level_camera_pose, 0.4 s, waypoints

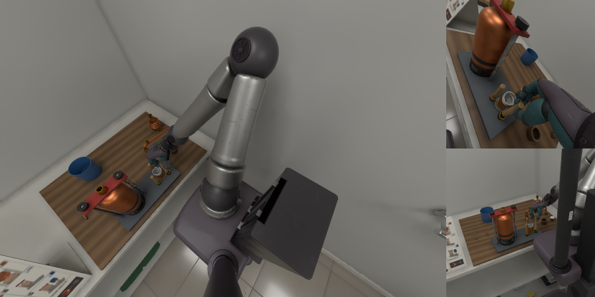R -284 648 304, -5 100 -3, -100 -5 2, 7, tips 16 36 125, 24 58 125, 6 58 125, -10 43 56, -22 42 51. Base. Camera 1548, 0 86 51, 100 0 0
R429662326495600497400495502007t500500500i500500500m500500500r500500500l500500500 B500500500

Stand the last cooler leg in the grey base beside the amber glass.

R430665326494600500400494502000t500511496i499496499m500493497
